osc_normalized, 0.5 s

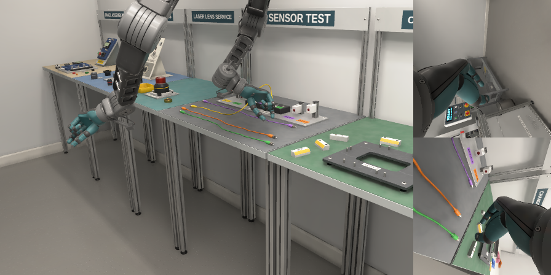R -15 -61 95, -61 32 -72, -46 -89 0, 15, tips 15 25 124, 15 68 125, 7 44 74, -10 40 66. L 471 436 100, 35 74 -58, -90 43 0, 15, tips 15 -26 124, 15 -68 126, 6 -44 75, -10 -40 66. Base. Camera -573 1277 539, 50 -80 -34, -86 -51 -6

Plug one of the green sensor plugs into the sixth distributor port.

[-0.058, 0.156, -0.355, 0.092, 0.202, 0.102, 0.67, 0.000, 0.000, 0.000, 0.000, 0.000, 0.000, 0.000, 0.000, 0.000, 0.000, 0.000, 0.000, 0.000, 0.000, 0.000, 0.000, 0.000, 0.000, 0.69, 0.000, 0.000, 0.000, 0.000, 0.000, 0.000, 0.000, 0.000, 0.000, 0.000, 0.000, 0.000, 0.000, 0.000, 0.000]
